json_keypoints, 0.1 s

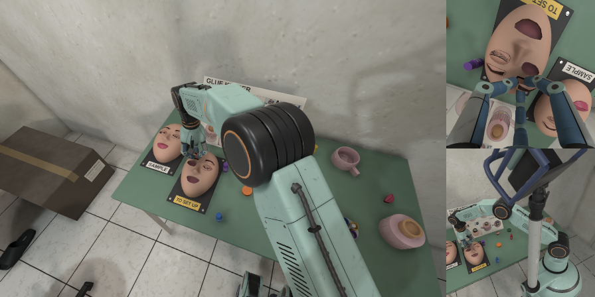R 392 458 100, -12 -4 -99, 14 99 -5, 14, tips 0 -14 146, 13 7 146, -13 8 147. Base. Camera 42 233 707, 55 18 -82, 31 -95 0
{"arm": {"points": [405.9, 462.7, 219.4, 389.3, 441.5, 101.3, 393.9, 474.9, 99.5], "thumb": [0.0, -14.0, 146.4], "index": [13.4, 7.4, 146.3], "middle": [-13.3, 7.6, 146.8]}, "base": [0.0, 0.0, 0.000]}

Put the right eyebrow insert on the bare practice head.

{"arm": {"points": [402.3, 462.7, 209.0, 390.5, 448.2, 90.1, 393.0, 468.0, 89.1], "thumb": [0.0, -8.5, 144.3], "index": [7.4, 3.8, 143.5], "middle": [-5.9, 3.3, 143.5]}, "base": [0.2, 0.1, 0.000]}
